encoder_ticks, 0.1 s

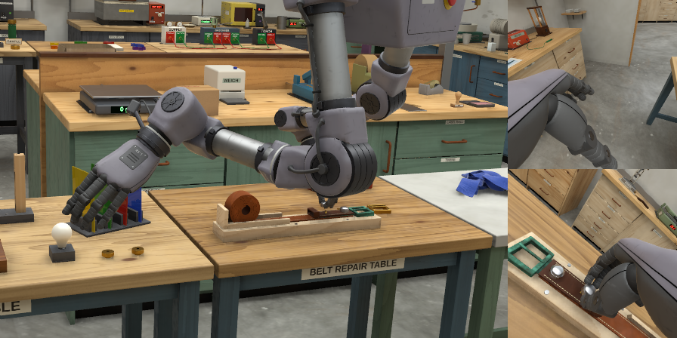R joints 16 17 57 26 -110 -164, 334 -406 72, 0 0 -100, -91 42 0, 17, tips 15 29 124, 22 61 126, 5 62 125, -12 43 55, -28 40 51. L joints -23 6 119 -38 -80 115, 328 413 248, 48 9 -87, 17 -98 0, 96, tips 15 12 123, 26 -105 124, 5 -106 125, -16 -106 122, -40 -102 103. Torso joints 723. Base. Camera -661 1327 682, 56 -79 -26, -80 -59 6
2235,2236,2697,2347,791,183,17,15,29,124,22,61,126,5,62,125,-12,43,55,-28,40,51,1782,2112,3401,1615,1142,3351,96,15,12,123,26,-105,124,5,-106,125,-16,-106,122,-40,-102,103,723,0,0,2048

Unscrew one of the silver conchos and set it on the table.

2233,2296,2701,2521,829,383,2,16,40,122,21,54,124,5,59,124,-12,42,56,-27,40,51,1782,2111,3401,1614,1142,3351,96,15,12,123,26,-105,124,5,-106,125,-16,-106,122,-40,-102,103,723,0,0,2048
